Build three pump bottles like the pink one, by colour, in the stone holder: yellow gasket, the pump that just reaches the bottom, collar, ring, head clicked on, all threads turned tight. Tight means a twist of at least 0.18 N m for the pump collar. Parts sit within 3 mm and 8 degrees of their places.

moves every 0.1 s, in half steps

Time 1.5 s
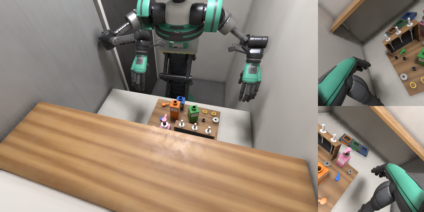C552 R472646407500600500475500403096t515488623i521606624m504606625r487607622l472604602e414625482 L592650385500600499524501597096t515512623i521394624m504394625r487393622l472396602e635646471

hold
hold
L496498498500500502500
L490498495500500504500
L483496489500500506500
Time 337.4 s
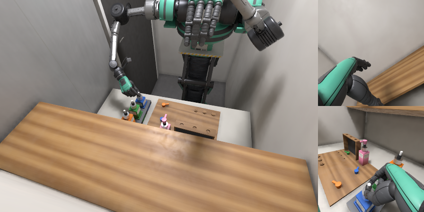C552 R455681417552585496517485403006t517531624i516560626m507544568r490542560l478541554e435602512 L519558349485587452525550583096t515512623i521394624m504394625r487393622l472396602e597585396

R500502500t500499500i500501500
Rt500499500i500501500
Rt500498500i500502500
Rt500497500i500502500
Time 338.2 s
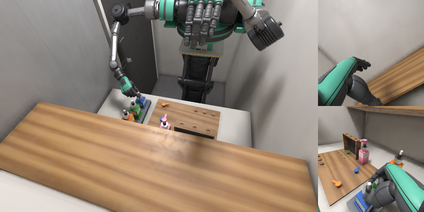C552 R455682417552585496517485403016t516525625i515568626m507544569r490541562l478540556e435602512 L519558349485587452525550583096t515512623i521394624m504394625r487393622l472396602e597585396

Rt499500500m500500502r500499503
Rm500500502l500500502
R500498500m500500502
R496492501m499500502
R491484501r500500501
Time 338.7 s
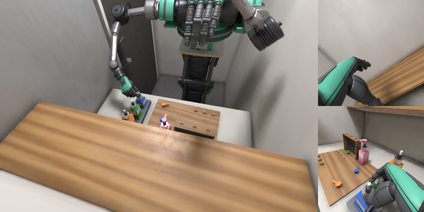C552 R455681417552585496517485403017t515524625i515569625m507544572r490540565l479539559e435602512 L519558349485587452525550583096t515512623i521394624m504394625r487393622l472396602e597585396

R486474500m500500502
R484470502
R484472502
R485476503
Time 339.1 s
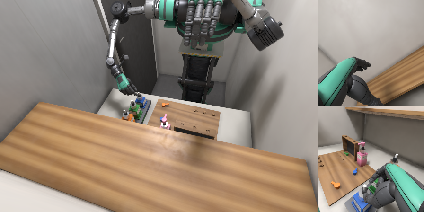C552 R452676417552585496517485403017t515524625i515569625m507544574r490540566l479539559e435600514 L519558349485587452525550583096t515512623i521394624m504394625r487393622l472396602e597585396

hold
R497494500
hold
hold
R500486500
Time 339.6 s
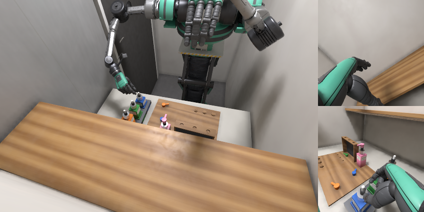C552 R451674417552585496517485403017t515524625i515569625m507544574r490540566l479539559e435599514 L519558349485587452525550583096t515512623i521394624m504394625r487393622l472396602e597585396

R500474500
R500476500
hold
hold
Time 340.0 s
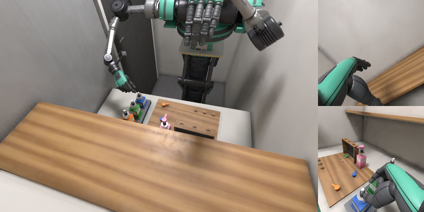C552 R451670417552585496517485403017t515524625i515569625m507544574r490540566l479539559e435598515 L519558349485587452525550583096t515512623i521394624m504394625r487393622l472396602e597585396

hold
Rt500499500i500502501m500500501
Rt500492501i501511502m499501512
Rt500479502i503522502m498511533
Rt500469499i506529499m497543547
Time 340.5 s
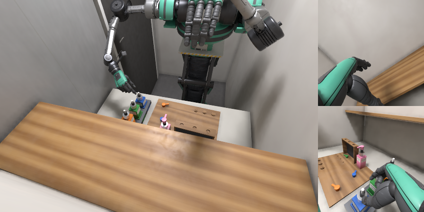C552 R451670417552585496517485403031t515516626i516581627m506544588r490540566l479539559e435598515 L519558349485587452525550583096t515512623i521394624m504394625r487393622l472396602e597585396

Rt500472497i505524497m498557538
Ri506515497m502546519
Rt500492498m503527502
Rm502511499
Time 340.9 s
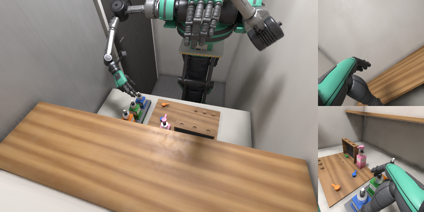C552 R451670417552585496517485403096t515489623i523605624m506601626r490540566l479539559e435598515 L519558349485587452525550583096t515512623i521394624m504394625r487393622l472396602e597585396

hold
Rt500503501i500499501m500500499
R503484500501500502500t500511502i500493501m500493500
R510464500t500516501i500489501m500488500
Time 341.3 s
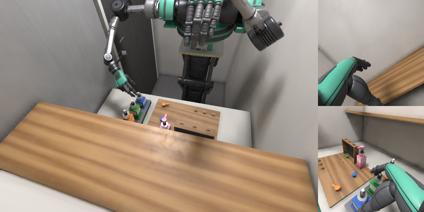C552 R451668417551586496517485403091t515494625i523600626m506602625r490540566l479539559e435597516 L519558349485587452525550583096t515512623i521394624m504394625r487393622l472396602e597585396

R530474498501496512500i500487500m500487500
R562510498502492523500t500509499i500489499m500488500
R585542496501490529500t500510500i500490500m500488500
R593556496502490530500t500514500i500488500m500488500
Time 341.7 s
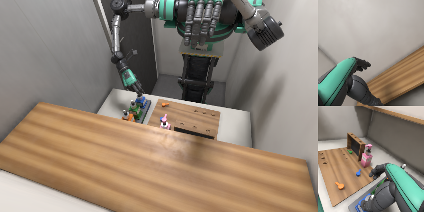C552 R463672417537593499524490404062t515509624i523585625m506586625r490540566l479539559e436596517 L519558349485587452525550583096t515512623i521394624m504394625r487393622l472396602e597585396

R588560496500490532500t500514500i500487500m500488500
R584558497499490530500t500511500i500488500m500488500
R582556498499490530500t501500500i500499500m500499500
R584556497499490530500t500505499i500498499m500497499r500501498l500501498
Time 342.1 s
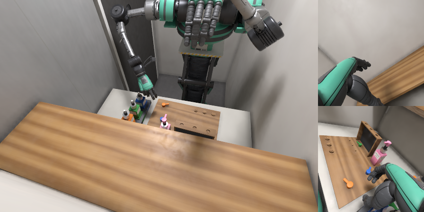C552 R480684416517599502533496406041t515519624i523575625m506576625r490540566l479539559e435603511 L519558349486587452525550583096t515512623i521394624m504394625r487393622l472396602e597585396

R580558495496492530500t500501500i500497500m500497500r499500500l500500501
R568564496497494527500t500501500i500498500m500498500l500500501
R551562496497494520500i500501501r500500501
R528556498496496512500t500501500i501500500m500500501
